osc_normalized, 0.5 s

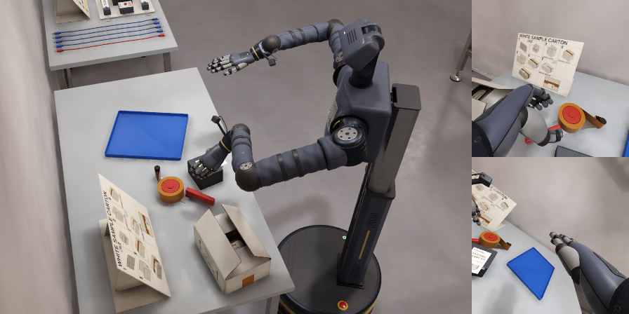R 539 -274 340, 37 17 -91, 83 38 41, 30, tips 56 103 75, 27 144 97, 4 153 102, -18 145 97, -40 124 84. L 602 104 196, 58 -20 -79, -32 -95 0, 55, tips 15 -12 124, 21 -82 125, 4 -82 125, -12 -82 121, -28 -84 109. Base. Camera 251 1448 1648, 10 -69 -71, -99 -17 2

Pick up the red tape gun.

[0.000, 0.000, 0.000, 0.000, 0.000, 0.000, 0.38, 0.000, 0.000, 0.000, 0.000, 0.000, 0.000, 0.000, 0.000, 0.000, 0.000, 0.000, 0.000, 0.000, 0.000, 0.000, -0.004, -0.004, -0.481, 0.000, 0.000, 0.000, -0.15, 0.000, 0.000, 0.000, 0.000, 0.000, 0.000, 0.000, 0.000, 0.000, 0.000, 0.000, 0.000, 0.000, 0.000, 0.000, 0.000, 0.000, 0.000]
